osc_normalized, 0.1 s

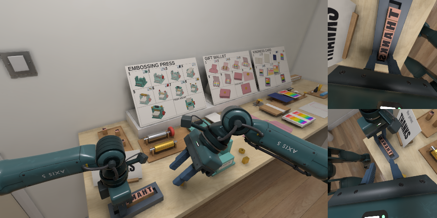R 400 -90 153, 0 64 -77, 100 0 -1, 40. L 404 71 41, -1 1 -100, -94 -34 0, 30. Base. Camera 119 -13 517, 86 -13 -49, -15 -99 0

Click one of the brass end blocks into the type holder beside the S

[-0.003, -0.056, 0.000, 0.000, 0.000, -0.042, 0.28, 0.006, -0.001, 0.056, 0.000, 0.000, 0.000, 0.46, 0.000, 0.000, 0.000]
